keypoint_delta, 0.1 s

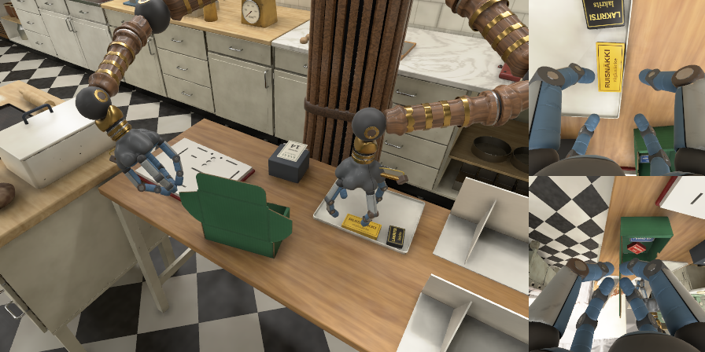R -275 647 736, 57 79 -22, 77 -43 46, 20, tips 0 -20 179, 20 0 179, 0 19 179, -20 0 179. L 241 762 750, 0 100 -1, 31 -1 -95, 101, tips 0 60 179, 60 0 179, 0 -60 179, -60 0 179. Base. Camera 863, -2 65 76, 100 3 0

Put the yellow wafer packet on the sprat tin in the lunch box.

R500500500i500500500m500500500r500500500 L529502500502500497502499506t500500500i500500500m500500500r500500500 B500500500
